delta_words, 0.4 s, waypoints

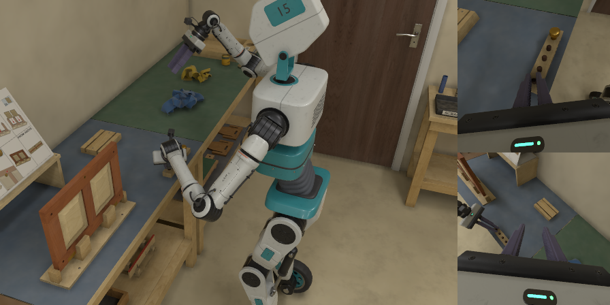R -218 814 1834, -62 74 -25, -38 -1 92, 44. L -226 1150 1592, -13 76 64, 98 0 19, 13. Base. Camera 1194, 1 56 83, 100 -2 0

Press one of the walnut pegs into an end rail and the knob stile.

R right 0 L left 3 up 42 near 9 tipaway 1 ccw 9 tipright 5 close 13 B500500500
